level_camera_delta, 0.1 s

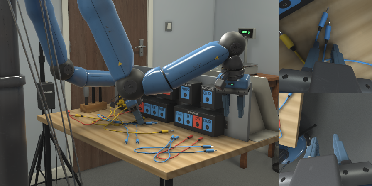R 298 288 1192, 12 97 23, 89 0 -45, 34. L 6 481 1804, 42 91 0, 0 0 -100, 29. Base. Camera 500, 0 19 98, 100 0 0

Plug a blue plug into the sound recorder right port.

R500500501500500500500 L500502501500500500492 B500500500
